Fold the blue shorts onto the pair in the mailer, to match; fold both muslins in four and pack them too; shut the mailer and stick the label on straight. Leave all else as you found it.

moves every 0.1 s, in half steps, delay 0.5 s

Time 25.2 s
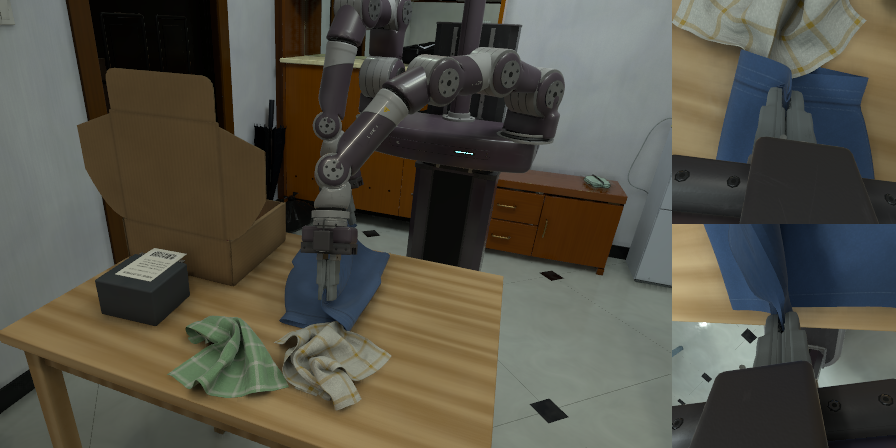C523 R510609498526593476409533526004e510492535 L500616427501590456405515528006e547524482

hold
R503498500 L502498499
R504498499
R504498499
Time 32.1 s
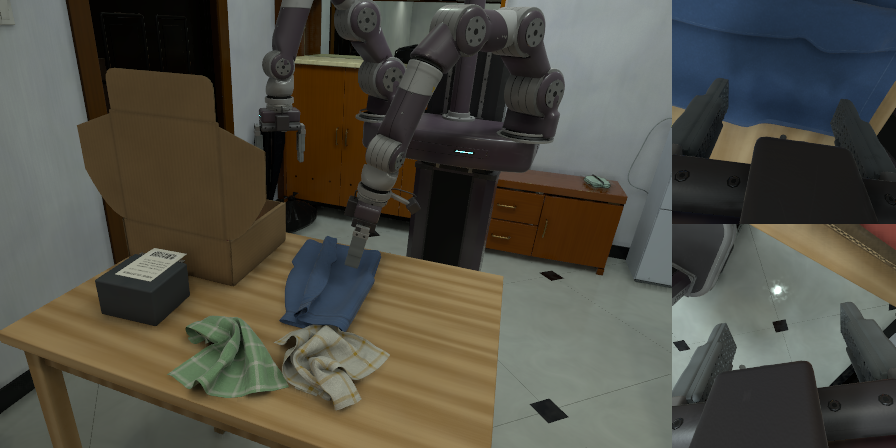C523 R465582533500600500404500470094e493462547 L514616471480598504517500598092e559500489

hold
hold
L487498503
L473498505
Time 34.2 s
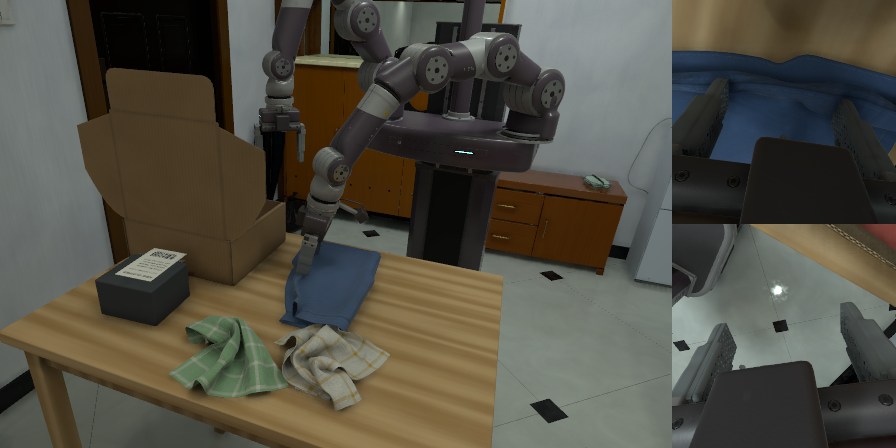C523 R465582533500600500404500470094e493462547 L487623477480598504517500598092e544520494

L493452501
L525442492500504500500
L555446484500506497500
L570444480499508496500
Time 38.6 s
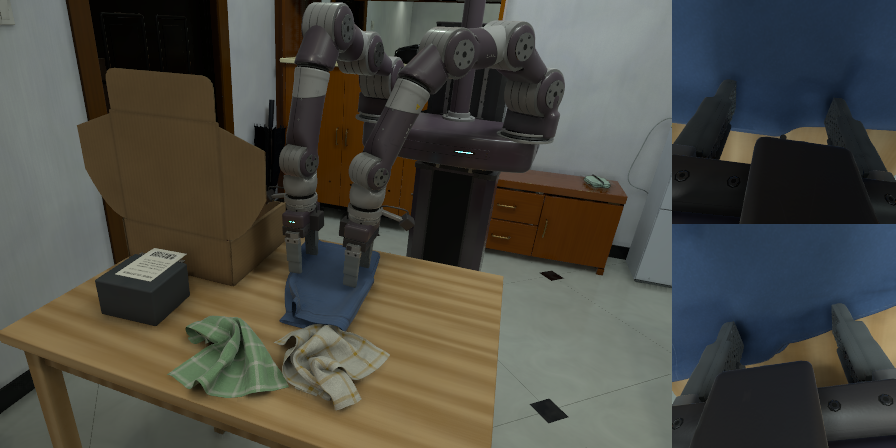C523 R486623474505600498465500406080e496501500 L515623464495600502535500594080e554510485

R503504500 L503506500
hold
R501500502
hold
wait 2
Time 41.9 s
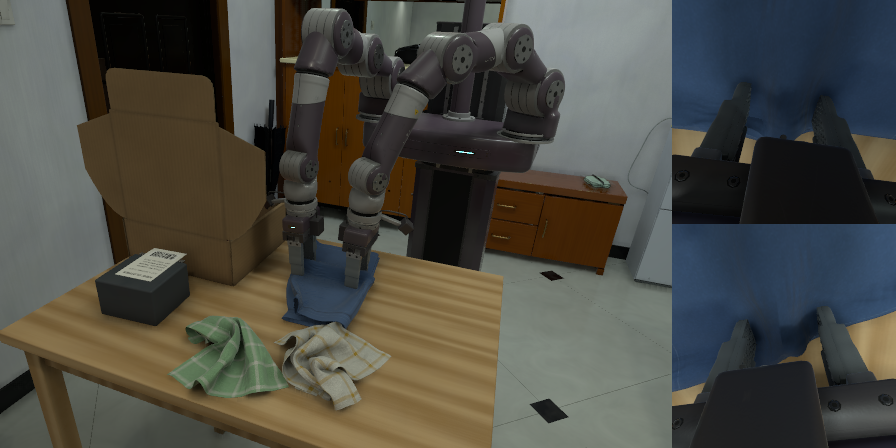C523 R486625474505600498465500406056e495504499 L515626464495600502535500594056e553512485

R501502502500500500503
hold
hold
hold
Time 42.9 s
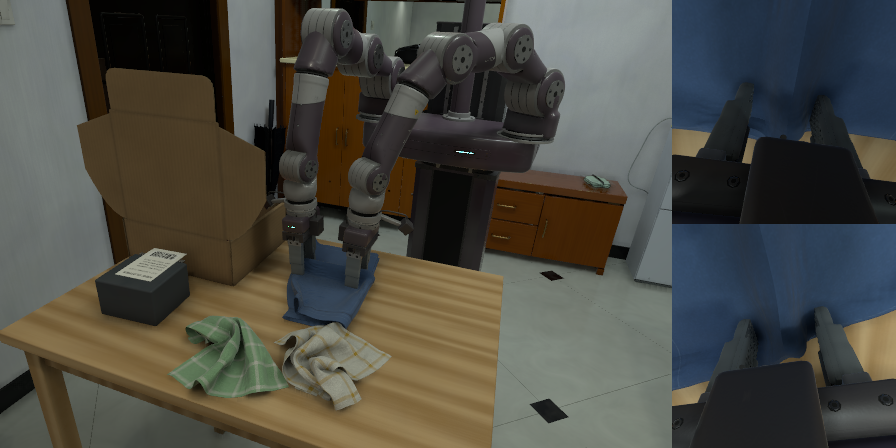C523 R486625474505600498465500406052e495504499 L515626463495600502535500594052e553512485

hold
hold
hold
R501500502500500500492 L504504502500500500492
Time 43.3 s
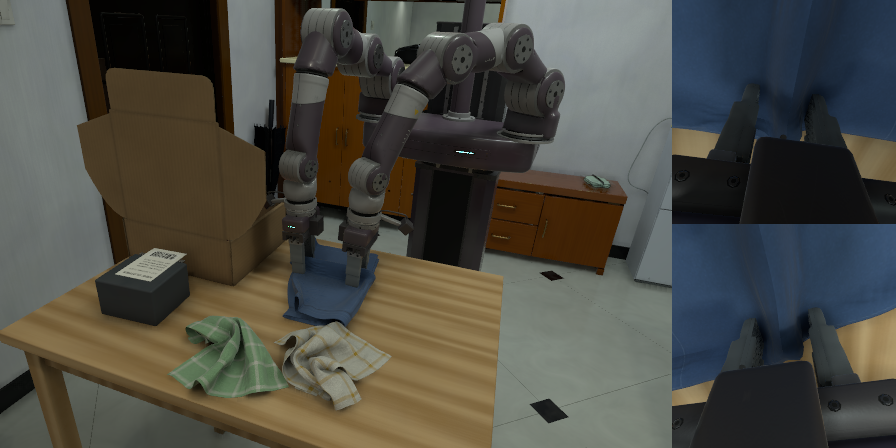C523 R486625474505600498465500406042e495504499 L515626464495600502535500594042e553512485

hold
R501502502
R501502502500500500492 L504504502500500500492
hold
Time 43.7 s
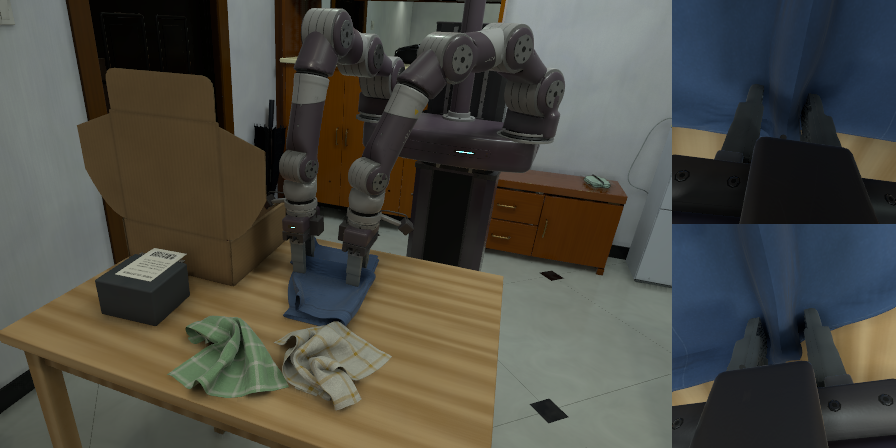C523 R486625474505600498465500406035e495504499 L515626463495600502535500594036e553512485

hold
R501502502500500500493 L503504500502500499491
hold
R501502502 L504504502
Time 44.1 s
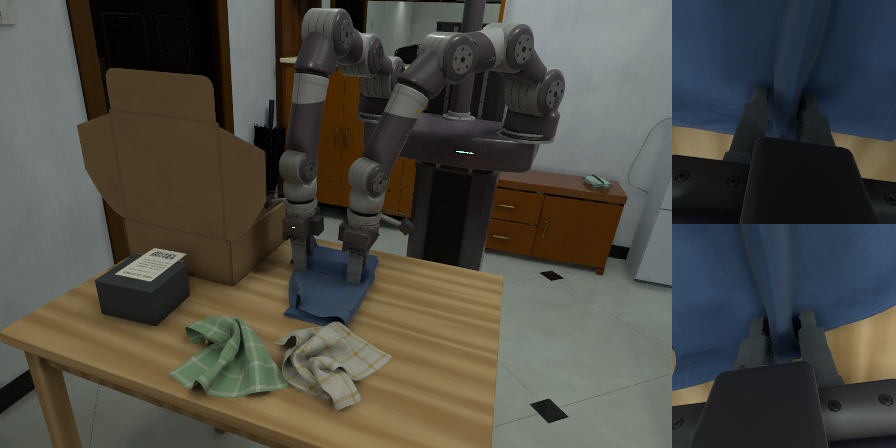C523 R486625474505600498466500406020e495504499 L515626463495600501535500594021e553512485

hold
R501502502500500500493 L504504502500500500494
R501502502500500500493
hold
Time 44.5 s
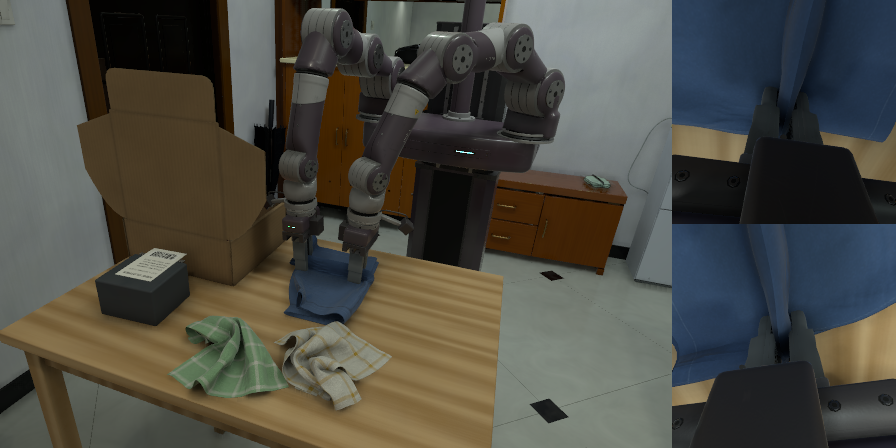C523 R486625474505600498466500406014e495504499 L515625463495600502535500594013e553512484

hold
hold
hold
hold
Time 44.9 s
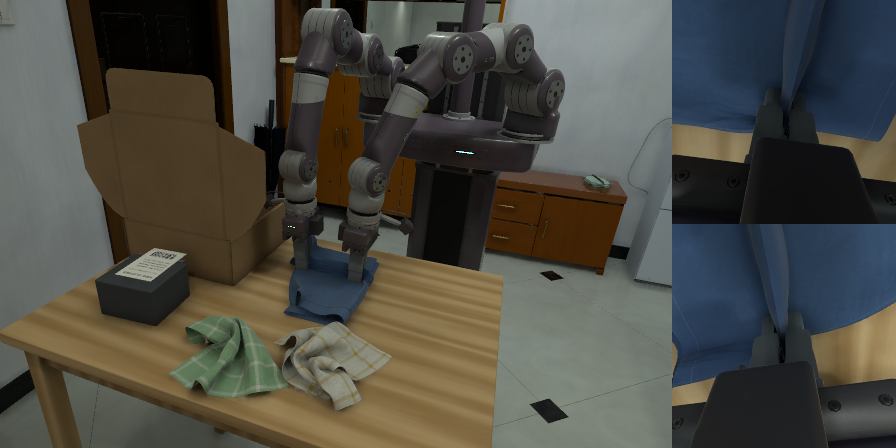C523 R486625474505600498466500406009e495504499 L515625463495600502535500594009e553512485

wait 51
R501490502 L504492502
R501466502 L504468502
R501448502 L503448500
R501438502 L503440500
R500438500 L503440500
R499440498 L502440499
R500454500 L502454499
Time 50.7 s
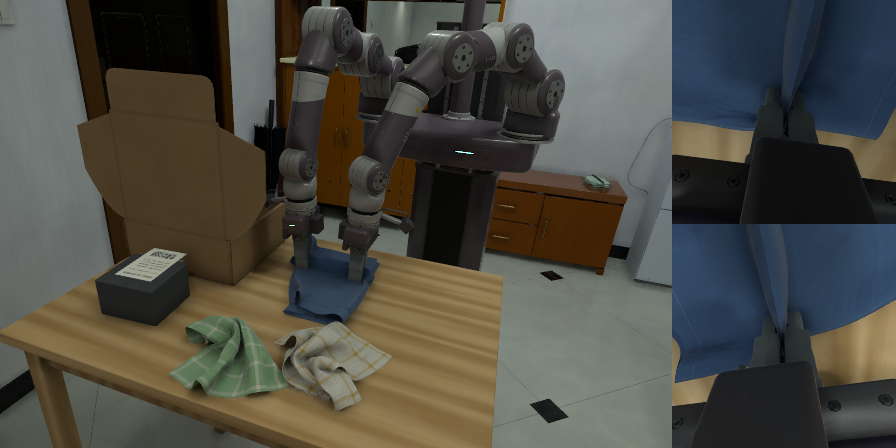C523 R486622474505600498466500406008e496501500 L515623463495600502535500594008e554510485

R502476499 L503476500
hold
hold
R501498502
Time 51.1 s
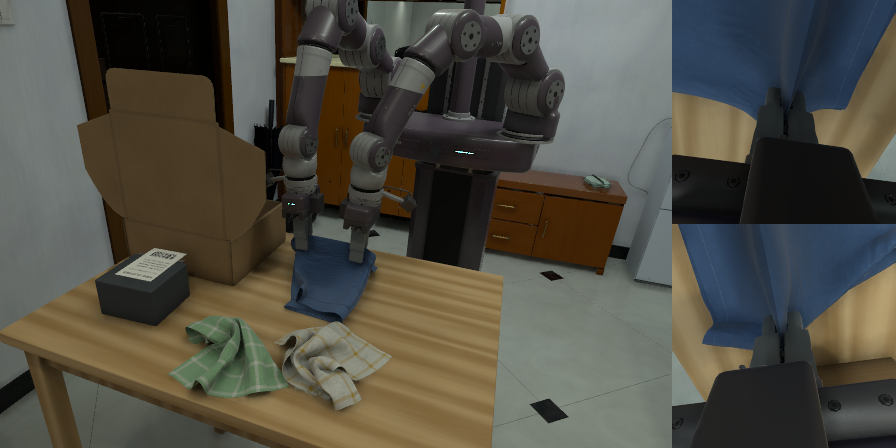C523 R486610474505600498466500406008e498491504 L515610463495600502535500594008e557500487

L501498502
R501482502498500501500 L500482500498500501500
R500456500494500502500 L500456497494500502500
R500436497493500504500 L502436496493500504500
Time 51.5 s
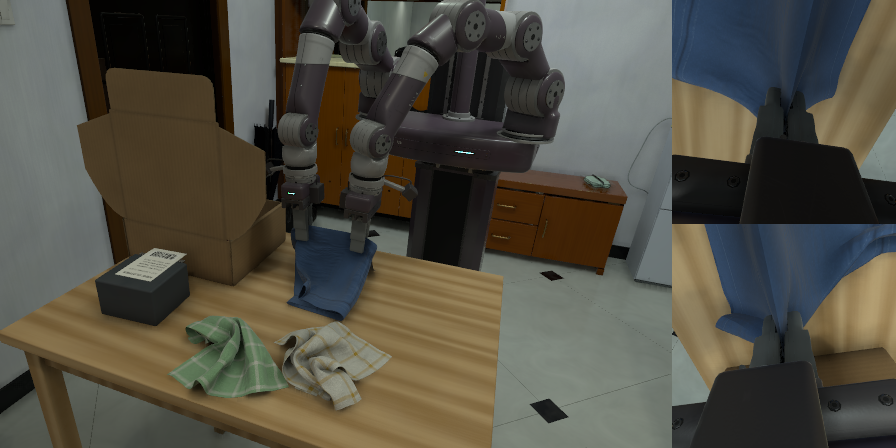C523 R486607474505600498466500406008e499489505 L515607463495600502535500594008e557498487

R500430497493500504500 L502430499491500502500
R500430497494500502500 L500430497493500501500
R499430496494500502500 L499430496493500501500
R499432493494500502500 L500432494494500502500
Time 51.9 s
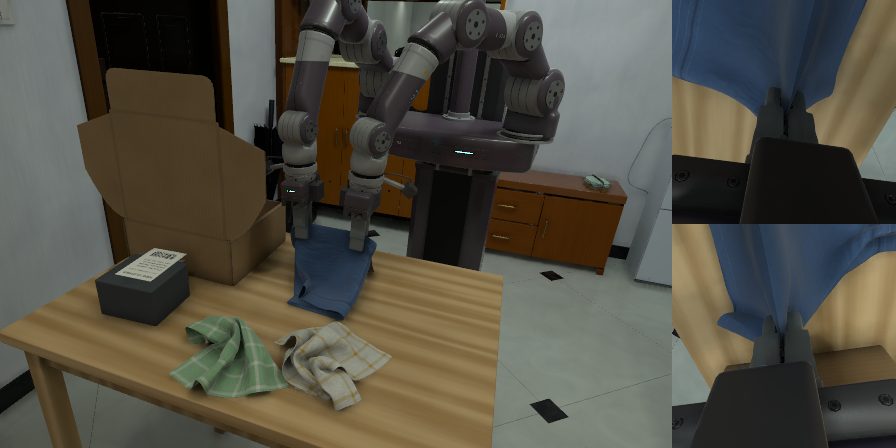C523 R485604473505600497466499406008e499488506 L515605463495600501535501594008e558497487

R500432494493500504500 L502432496494500502500
R500430497493500504500 L500430497491500502500
R500430497491500502500 L502432499491500502500
R499430496493500501500 L500430497493500504500
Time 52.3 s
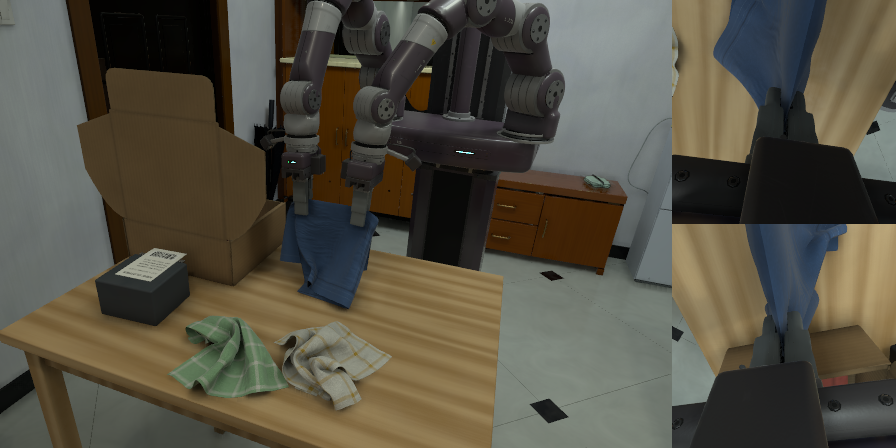C523 R485588473502600491466492406008e503475515 L514588462492600494534508594008e563485492

R499432496494500502500 L502432496494500502500
R500432494493500504500 L500430494493500501500
R500430494493500504500 L500430494493500501500
R500446497494500502500 L502446499494500502500
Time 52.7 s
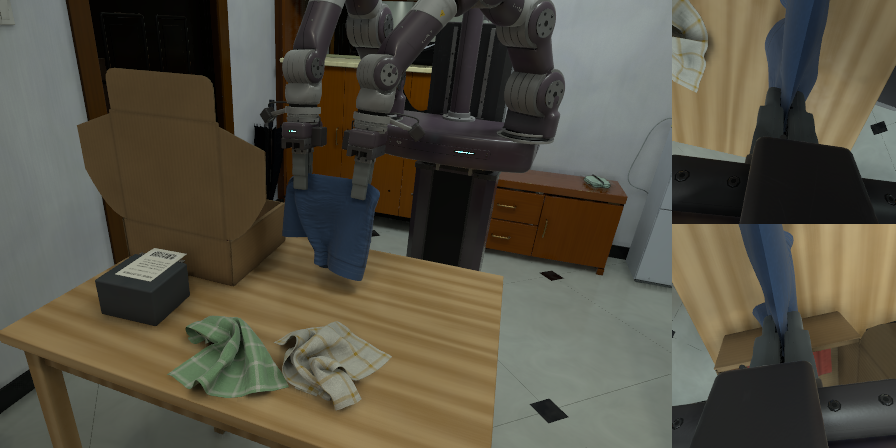C523 R485575472500599486466487407008e507469521 L514576461491599489534513593008e567479495

R500472500 L501474502
hold
L502500499
hold
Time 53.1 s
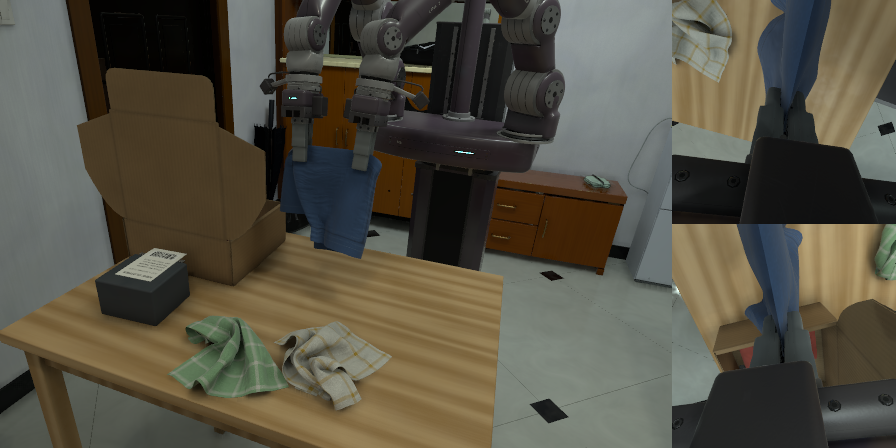C523 R484559470498598480466480408008e512461531 L514559460488598484534519592008e574470500

hold
hold
hold
hold
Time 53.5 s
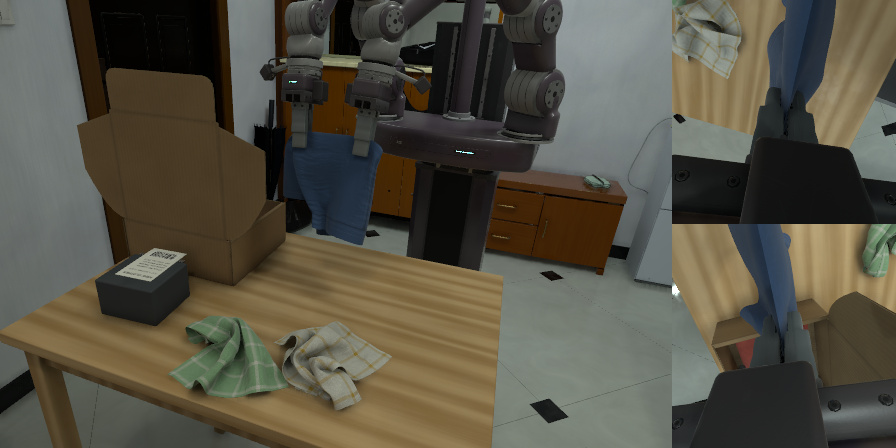C523 R484556470498598479466479408008e513460533 L514556459488598483534520592008e575469500

hold
hold
hold
hold
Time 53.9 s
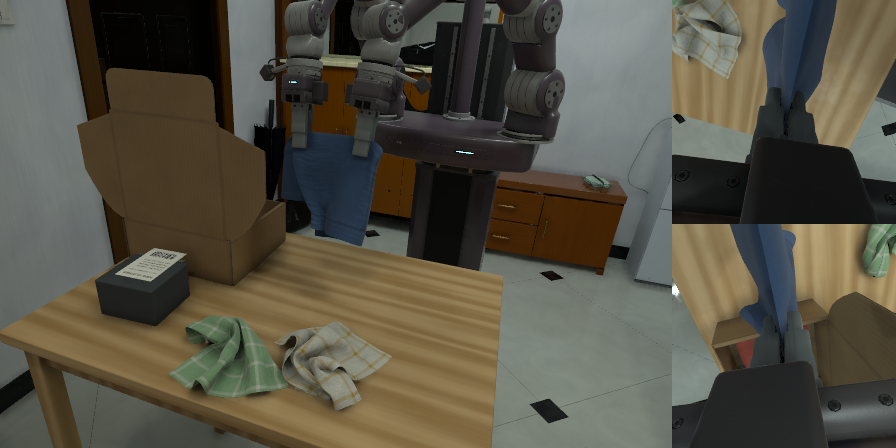C523 R484555470498598479466479408008e513460533 L514556460488598483534520592008e575469500

hold
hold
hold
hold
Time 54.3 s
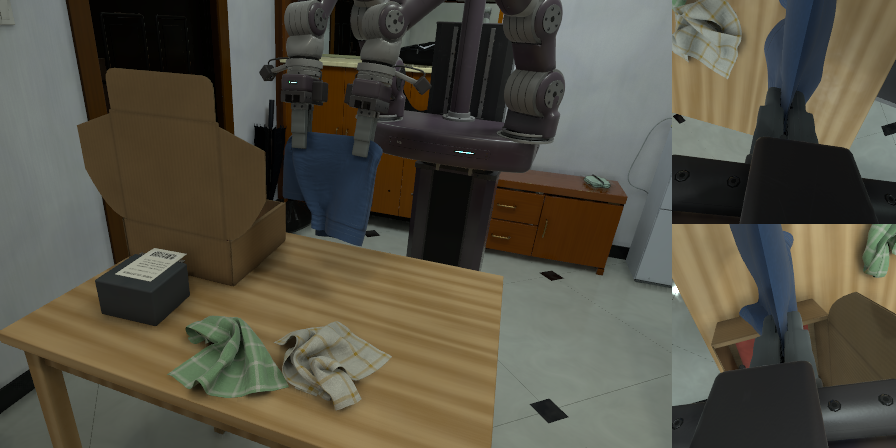C523 R484556470498598479466479408008e513460533 L514556460488598483534520592008e575469500

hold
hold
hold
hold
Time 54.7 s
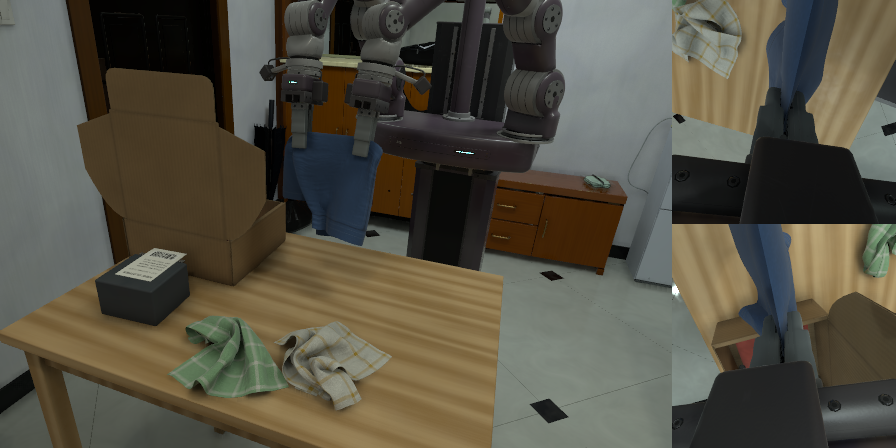C523 R484556470498598479466479408008e513460533 L514556460488598483534520592008e575469500

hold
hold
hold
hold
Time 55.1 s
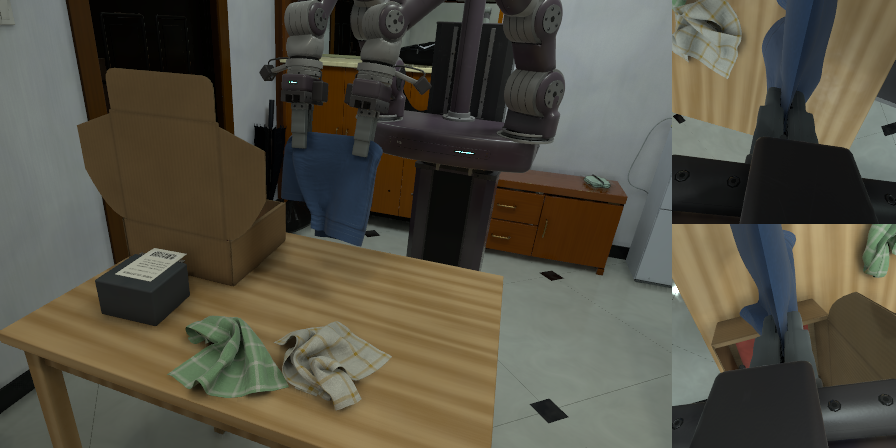C523 R484556470498598479466479408008e513460533 L514556460488598483534520592008e575469500

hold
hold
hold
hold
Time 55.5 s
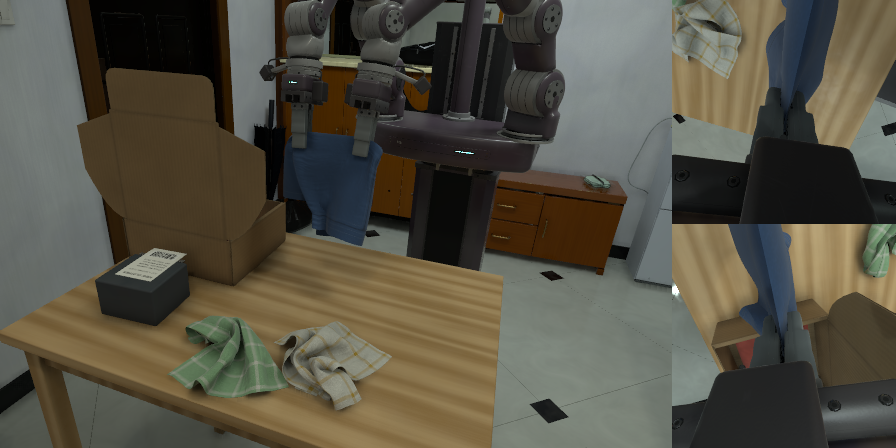C523 R484556470498598479466479408008e513460533 L514556460488598483534520592008e575469500

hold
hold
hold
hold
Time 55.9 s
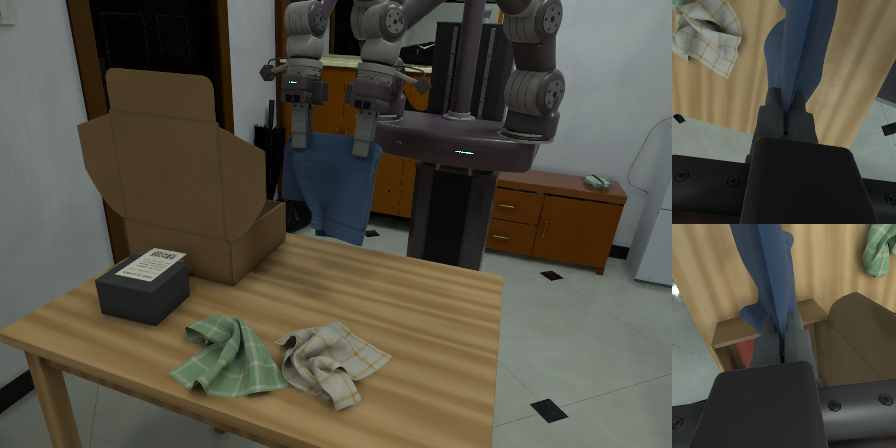C523 R484556470498598479466479408008e513460533 L514556460488598483534520592008e575469500

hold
B500499500
B501493500
B502482500
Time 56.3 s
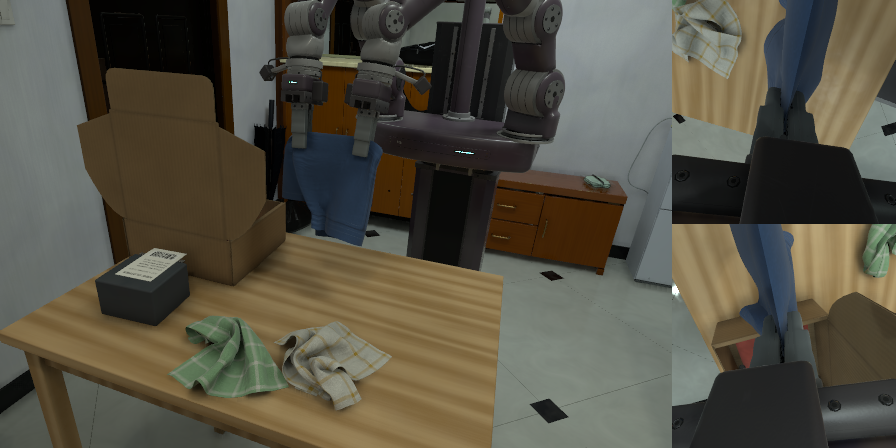C523 R484556470498598479466479408008e513460533 L514556460488598483534520592008e575469500

B504469500
L492498507499500498500 B506458500
B507449500
B507442500
L501498502 B508438500
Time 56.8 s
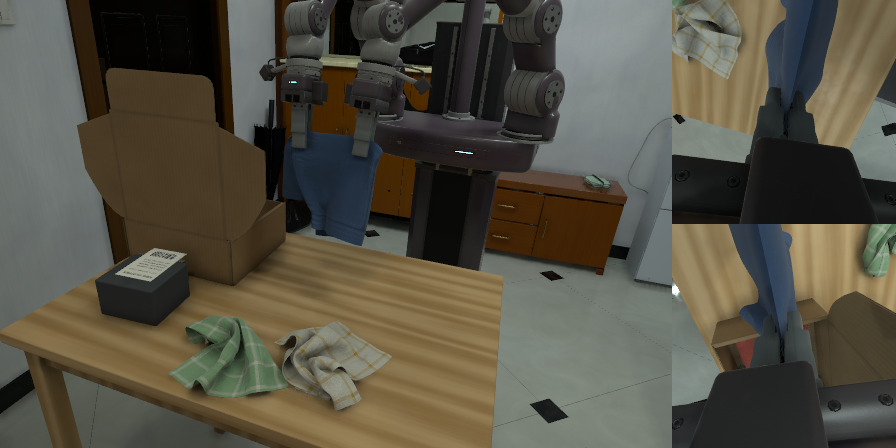C523 R483555471497598479466479408008e509460534 L513556460487598483534520592008e572469501

B508436499
B508436499
B508439500
B507445500
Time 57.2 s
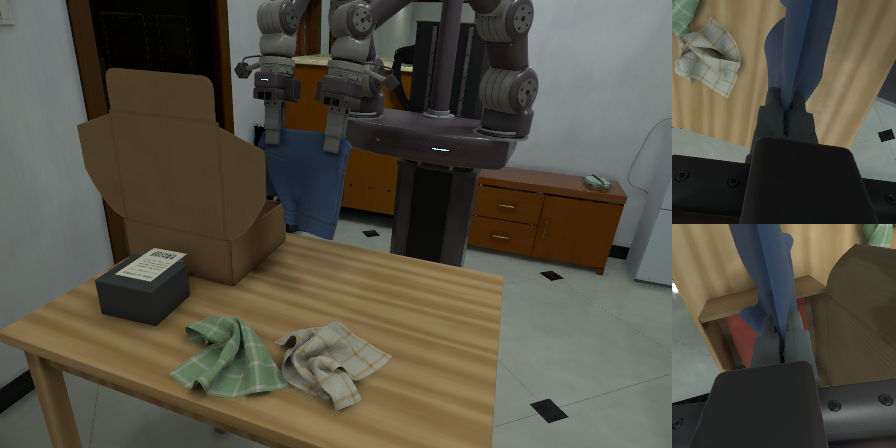C523 R464556477498598479466479408008e489460541 L494556467488598483534520592008e552469509

B506453500
B505464500
B503476500
B501488500
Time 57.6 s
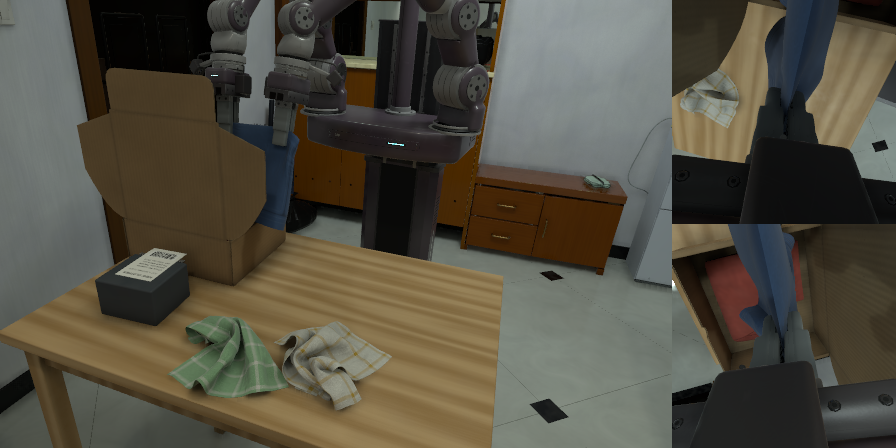C523 R438556487498598479466479408008e464460550 L468556476488598483534521592008e526469518

hold
hold
hold
hold
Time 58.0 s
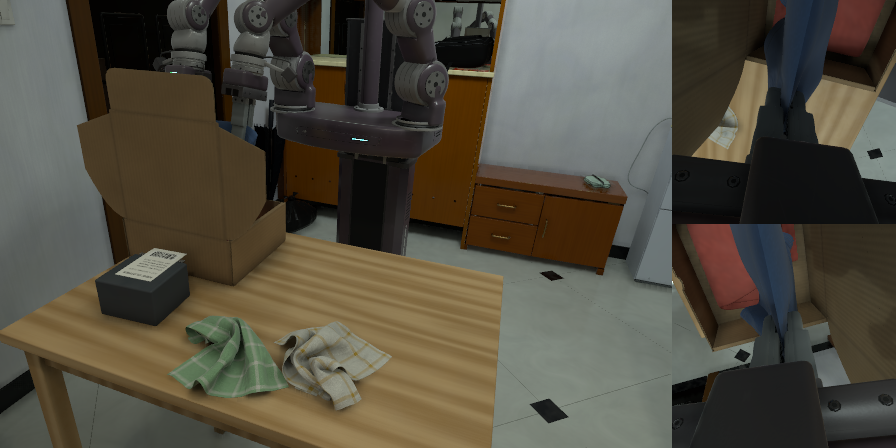C523 R421556493498598479466479408008e451460555 L451556482488598482534521592008e513469523

hold
R501498502
hold
hold
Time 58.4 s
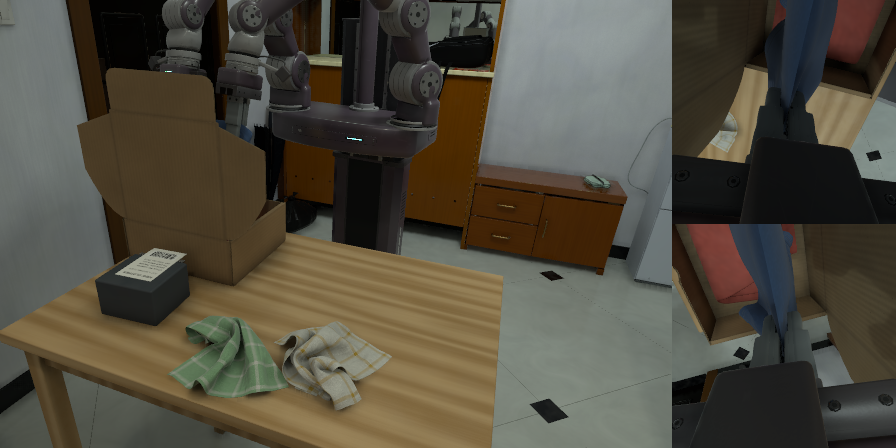C523 R420555493498598479466479408008e448460556 L450556483488598483534521592008e510469524

hold
hold
hold
hold
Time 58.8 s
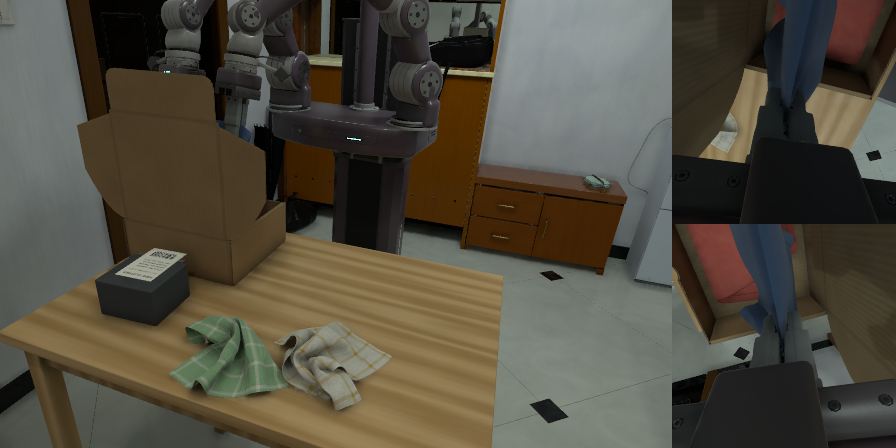C523 R419556494498598479466479408008e448460556 L449556483488598483534521592008e510469524

R493510495494500502500 L493510495494500502500
R482524489488500505500 L484522487488500505500
R477530485484500506500 L479530484485500505500
R477530483484500506500 L477528483484500506500
R479528484484500506500 L477528483484500506500
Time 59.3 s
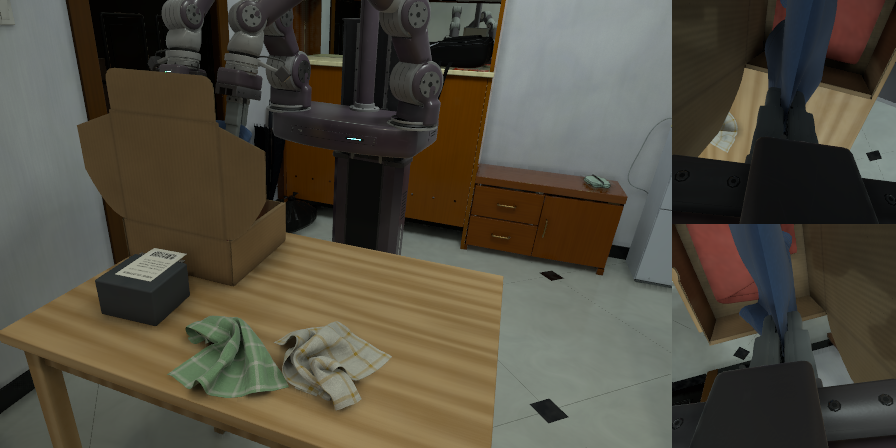C523 R419556494498598479466479408008e448460556 L449556483488598483534521592008e510469524

R480528486485500507500 L480526483485500507500
R479528484485500507500 L481526484485500507500
R479528484484500506500 L481528484484500506500
R484530487488500505500 L487532485488502505500
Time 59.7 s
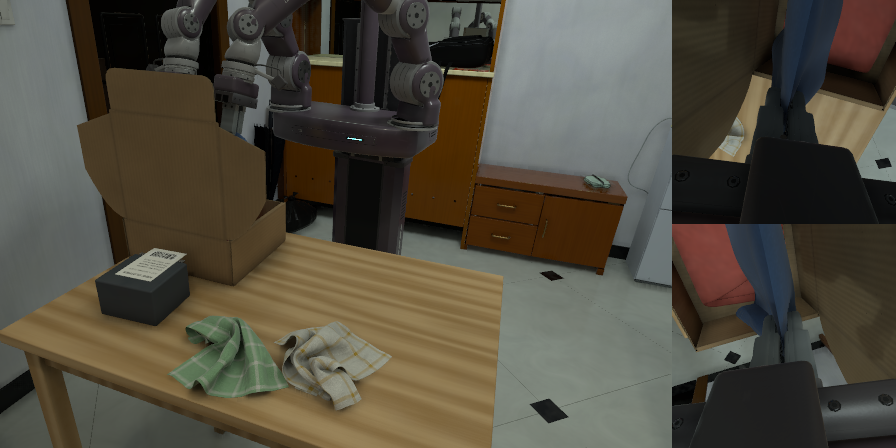C523 R416561491495595471467471410008e445462553 L445561480486596475533528590008e506473523

R492534488493500504500 L494534487493502504500
R497534487494500502500 L498536486494500502500
R498534486494500502500 L498536486494500502500
R495534485 L498536486494500502500
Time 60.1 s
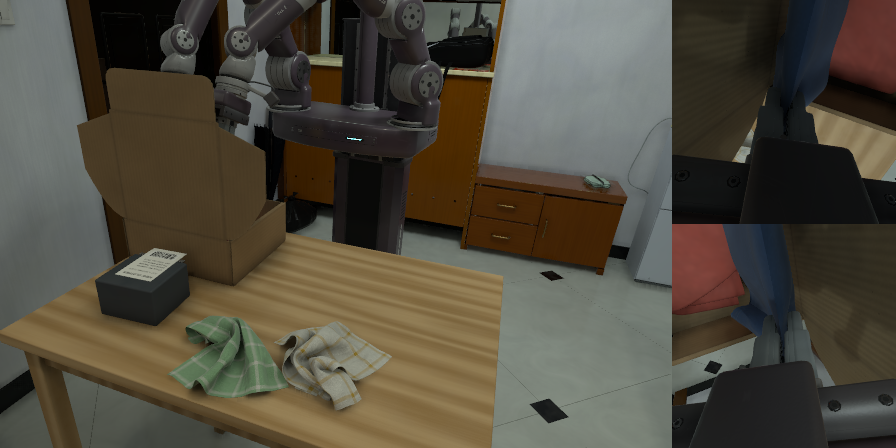C523 R411568487492592461468460414008e441465550 L440568476482592465531539586008e502477523

R495532485495500504500 L498534489
R498532491 L501534492
R503530500 L503532497
R503530503 L504532499498500501500
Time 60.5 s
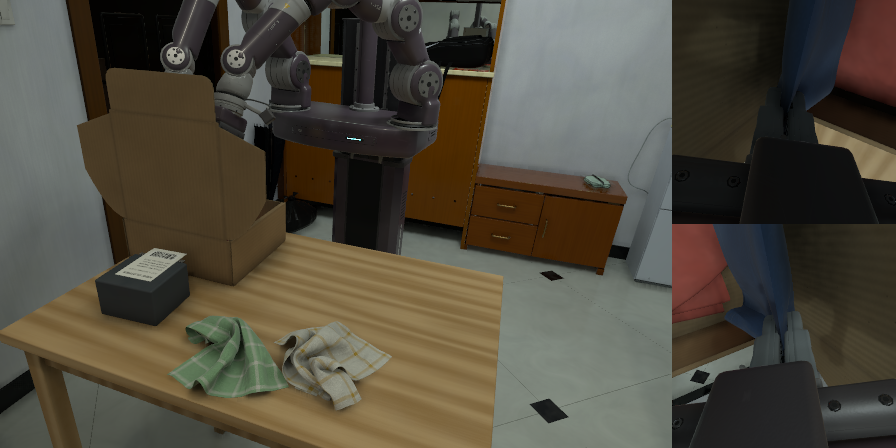C523 R408576484490589456469455416008e437470545 L438576473480590460531544584008e499483521

R501530502 L503532500
R504536505500500500500 L504538505500500500500
R505538509502500499500 L508540509503500500500
R506540513504502499500 L509540511504500499500
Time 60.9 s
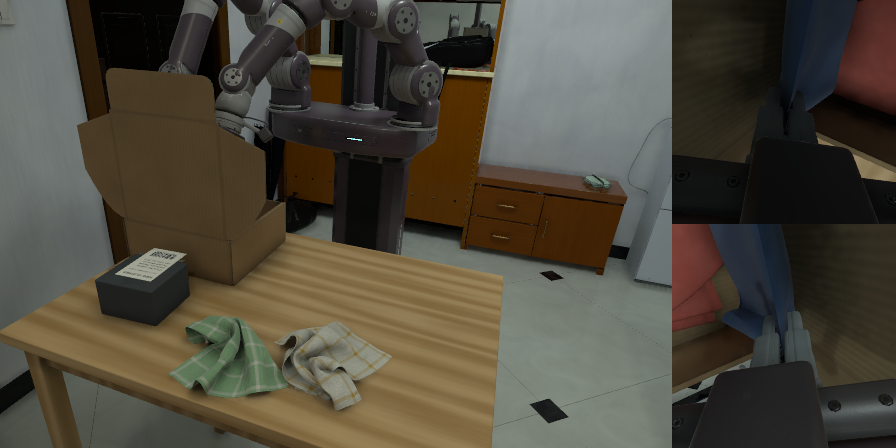C523 R407584482489588454470453417008e437478543 L437583471479589459531546583008e496488519

R506538513504502499500 L508540512504500499500
R507536515504500499500e500532500 L507538515504500499500e495514497
R507532518504500499500 L510534518504500499500
R508528519504500499500 L510530518503500497500
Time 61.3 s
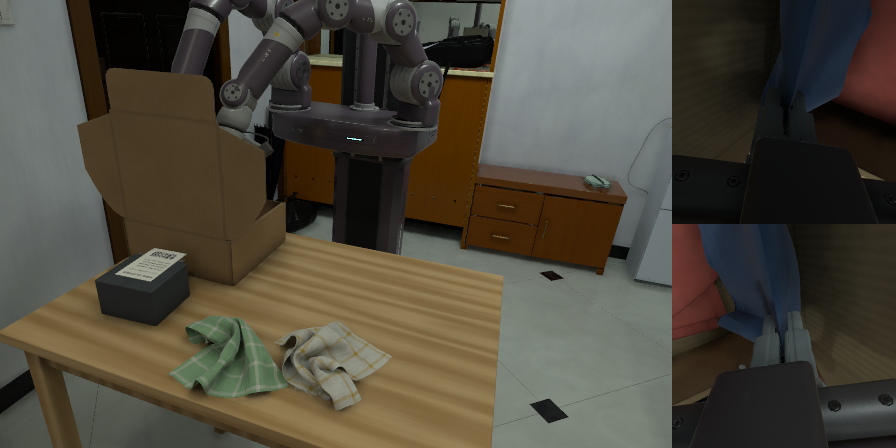C523 R408592482489588455470454417008e436486544 L437591471479589459531546583008e494493518

R510528521 L510528521503500497500
R512524526504500499500 L512526526504500499500
R513518534506500498500 L515518532506500500500
R514514535506500498500 L516514534506500498500
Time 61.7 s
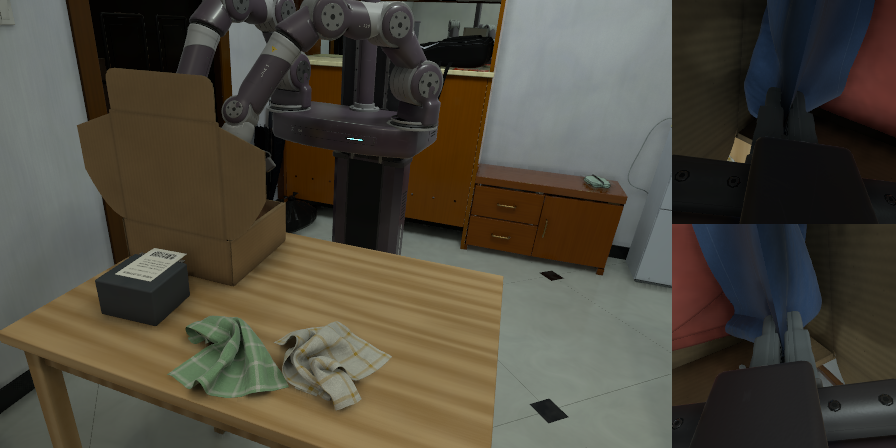C523 R409600485490590458469457415008e436492543 L439600474480590462531543585008e492497518

R514512535506500498500 L517514535506500498500
R516514537506500498500 L517516535506500498500
R516514537507500499500 L517514535506500498500
R516512537 L517512535506500498500
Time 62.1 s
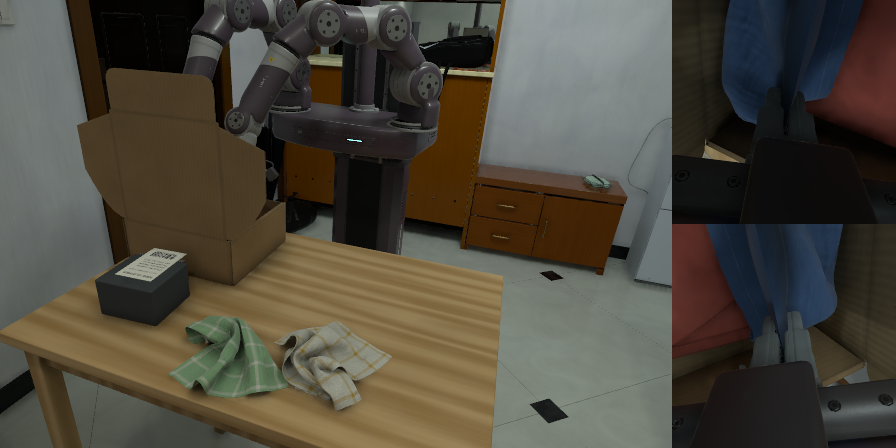C523 R411606490491592461468460414008e436495544 L440606479481592464532540586008e491500519

R516510537504500499500 L517512538506500498500
R515510539504500499500 L517512541504500499500
R515512539506500498500 L517510538504500499500
R518512540 L518510540506500498500
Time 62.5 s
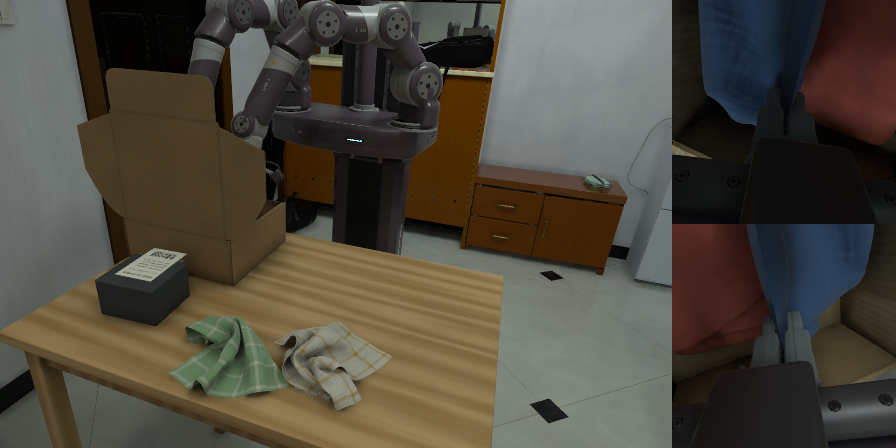C523 R413610498493593465467465412008e437495547 L443610486483593468532536588008e491500522

R516510537504500499500 L517510535506500498500
R511504525 L512508524
L506502510
hold
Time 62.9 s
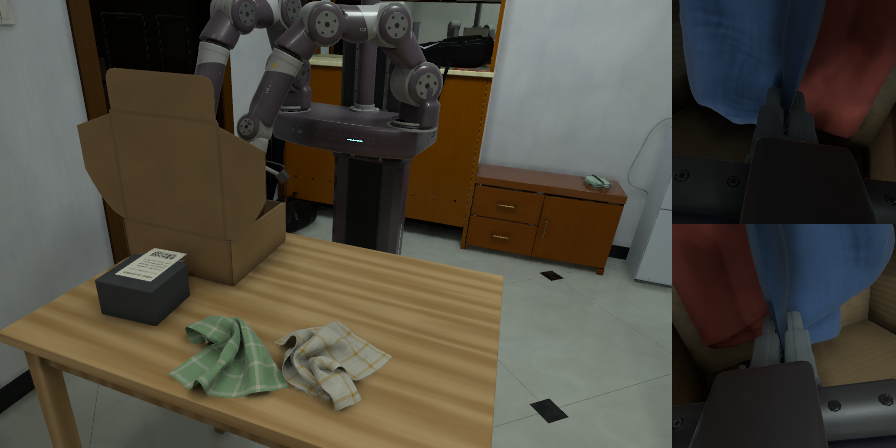C523 R416612506494594468467468411008e439496551 L446612494484595471533532589008e491500525

hold
hold
hold
R505500506506500498500 L507500505504500499500
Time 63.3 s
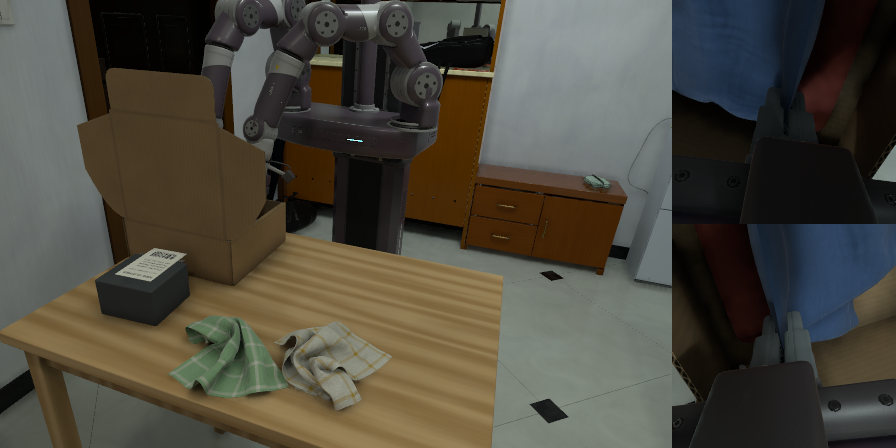C523 R419614512494595470467470411008e440497554 L448614500485595474533530590008e491500527

R508502512510500497500 L509502511509500498500
R510504515510500497500 L510504512510500497500
R509504513510500497500 L510502512510500497500
R506500510 L508500509
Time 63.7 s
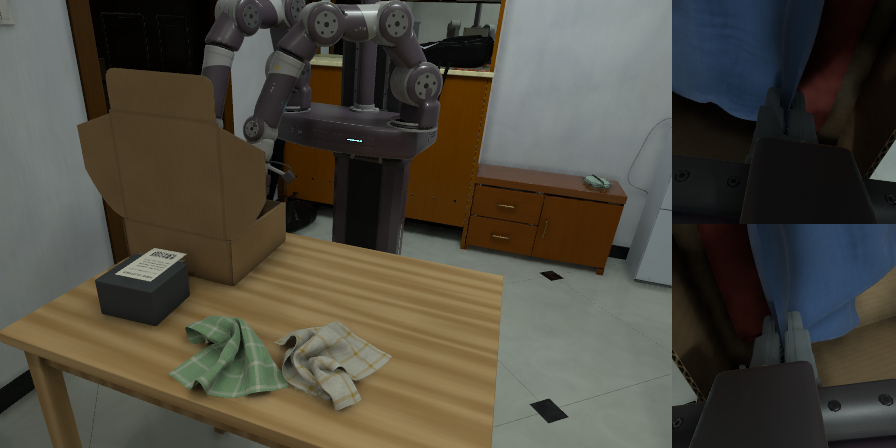C523 R419614512495595470467470410008e440497554 L448614500485596474533529590008e491500527

hold
R503498503
L504498502
hold
